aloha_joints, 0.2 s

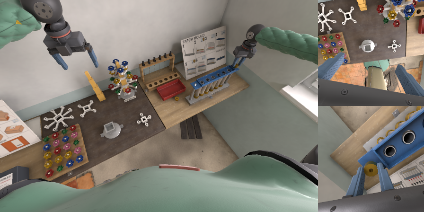R joints 68 67 -83 86 82 -75 -156, 774 -605 216, 0 0 -100, 8 100 0, 27. L joints 74 60 -68 130 -91 101 -112, 588 250 464, 0 0 -100, 0 -100 0, 110. Torso joints 947. Base. Camera 133 -11 841, 52 -6 -85, -12 -99 0
[1.293, 1.049, -1.182, 2.273, -1.587, 1.767, -1.947, 1.00, 1.184, 1.175, -1.454, 1.505, 1.432, -1.317, -2.720, 0.25, 0.947, 0.000, 0.000, 0.000]

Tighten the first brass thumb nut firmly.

[1.294, 1.049, -1.181, 2.273, -1.585, 1.768, -1.946, 1.00, 1.183, 1.178, -1.451, 1.509, 1.429, -1.313, -2.403, 0.00, 0.947, 0.000, 0.000, 0.000]
